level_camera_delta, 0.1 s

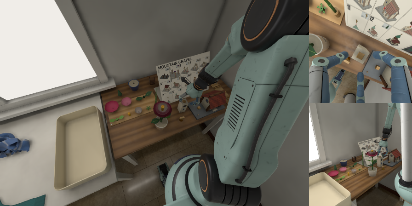R 207 611 426, -15 98 14, 95 10 29, 68, tips 0 -42 146, 36 21 146, -36 21 146. Base. Camera 763, 0 84 54, 100 0 0

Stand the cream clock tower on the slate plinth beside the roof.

R500502500500500500499t500500500i500500500m500500500 B500500500
